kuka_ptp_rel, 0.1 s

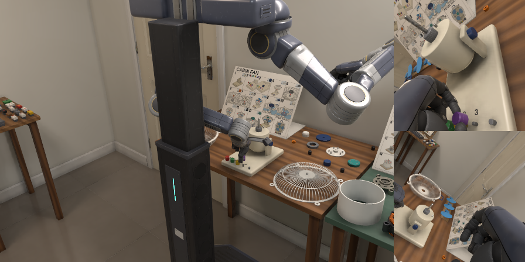R joints -92 -62 108 89 116 -103 -81, 351 -328 354, 2 28 -96, 3 96 28, 16, tips 17 25 107, 17 68 108, 7 43 74, -10 40 66, -21 39 59. L joints 29 -31 -88 72 -73 -88 97, 160 -46 55, -1 18 -98, -90 -43 -7, 5, tips 17 -33 106, 18 -60 108, 6 -45 62, -10 -43 56, -22 -42 51. Torso joints 757. Base. Camera -843 -822 811, 63 64 -44, 69 -72 -6

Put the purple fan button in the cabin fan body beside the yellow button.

R: PTP_REL {A1 -0.01, A2 0.00, A3 0.01, A4 -0.05, A5 0.01, A6 -0.02, A7 -0.04}
R: GRIP(16.1)
L: PTP_REL {A1 1.42, A2 -0.06, A3 -0.67, A4 -2.13, A5 -0.31, A6 0.87, A7 1.19}
L: GRIP(0.0)
